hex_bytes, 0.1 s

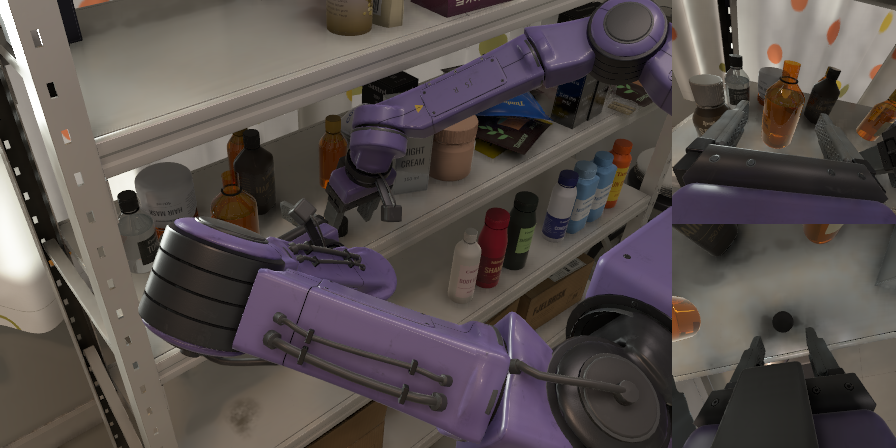R 22 640 821, -19 94 27, 81 0 58, 60. L -109 577 721, -67 14 73, 73 0 68, 94. Camera 1605, 0 62 78, 100 0 0

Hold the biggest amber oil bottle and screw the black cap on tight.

8337FF8447E77867F75C97F48008C0800800800000
